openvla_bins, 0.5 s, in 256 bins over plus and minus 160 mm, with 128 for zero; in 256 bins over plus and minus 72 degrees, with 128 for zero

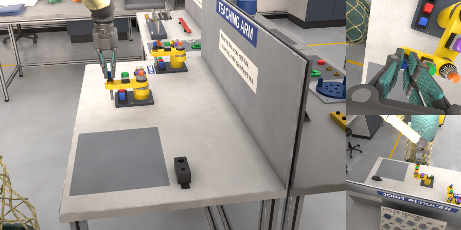R -222 -153 1323, 2 88 47, 99 -9 12, 11. Base. Camera 652, -2 -88 -47

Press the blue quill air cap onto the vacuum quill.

128 130 130 128 128 128 1 128 128 128
